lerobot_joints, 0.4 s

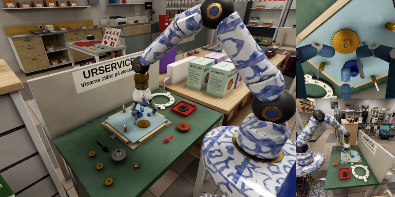R joints -11 33 9 100 -6 47 -3, 513 143 81, 0 0 -100, 90 43 0, 40, tips 0 -28 132, 25 14 133, -24 14 132. Torso joints 523. Base. Camera 11 580 549, 63 -60 -49, -70 -72 -2
{"j1.pos": -11.0, "j2.pos": 33.2, "j3.pos": 8.5, "j4.pos": 100.1, "j5.pos": -6.1, "j6.pos": 47.2, "j7.pos": -3.1, "grip.pos": 28, "thumb_x.pos": 0.0, "thumb_y.pos": -28.5, "thumb_z.pos": 132.4, "index_x.pos": 24.5, "index_y.pos": 14.0, "index_z.pos": 132.6, "middle_x.pos": -24.2, "middle_y.pos": 14.2, "middle_z.pos": 132.3, "t1.pos": 523.5, "forward.pos": 0.0, "left.pos": 0.0, "turn_left.pos": 0.0}

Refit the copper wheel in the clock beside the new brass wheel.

{"j1.pos": -8.2, "j2.pos": 27.5, "j3.pos": 9.6, "j4.pos": 105.0, "j5.pos": -5.5, "j6.pos": 48.3, "j7.pos": -7.8, "grip.pos": 29, "thumb_x.pos": 0.0, "thumb_y.pos": -28.4, "thumb_z.pos": 132.4, "index_x.pos": 25.5, "index_y.pos": 14.5, "index_z.pos": 132.5, "middle_x.pos": -24.0, "middle_y.pos": 13.5, "middle_z.pos": 132.1, "t1.pos": 523.4, "forward.pos": 0.0, "left.pos": 0.0, "turn_left.pos": 0.0}
